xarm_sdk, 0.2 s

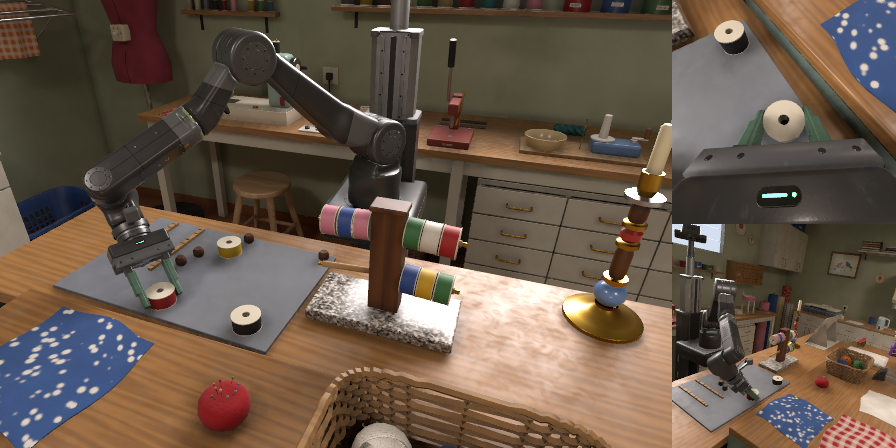R 642 -279 27, 36 61 -71, 86 -52 0, 53. Base. Camera 1212 255 570, -84 -27 -48, -31 95 0
arm.set_servo_cartesian([642.3, -278.7, 26.5, -179.7, -45.1, 58.7])
arm.set_gripper_position(406)
base.move(0.0, 0.0, 0.0)

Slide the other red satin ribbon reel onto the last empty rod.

arm.set_servo_cartesian([642.4, -278.8, 29.9, -179.9, -45.0, 58.8])
arm.set_gripper_position(329)
base.move(0.0, -0.1, 0.0)
